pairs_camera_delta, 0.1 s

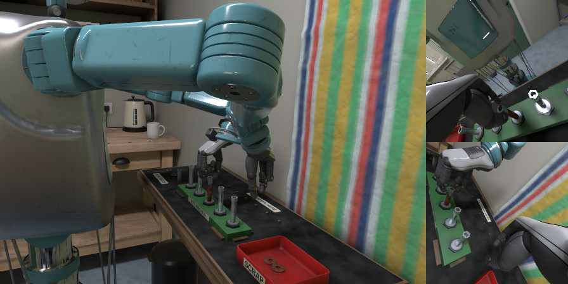R 110 119 781, -3 98 21, 57 -16 80, 13, tips 15 27 125, 15 67 126, 7 43 74. L -10 103 956, -4 98 20, 76 -10 64, 12, tips 15 -27 124, 15 -66 126, 6 -43 74. Base. Camera 422, 4 -98 -21

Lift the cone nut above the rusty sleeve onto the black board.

R: position x=+0 y=+0 z=-1 grip=+1 thumb thumb_x=+0 thumb_y=+0 thumb_z=+0 index index_x=+0 index_y=+0 index_z=+0 middle middle_x=+0 middle_y=+0 middle_z=+0 | L: position x=+0 y=+0 z=+0 rotation rx=+0.3 ry=-0.1 rz=-0.1 grip=-1 thumb thumb_x=+0 thumb_y=-1 thumb_z=+0 index index_x=+0 index_y=+2 index_z=+0 middle middle_x=+0 middle_y=+0 middle_z=+0 | base forward=+0 left=+0 turn_left=+0.0
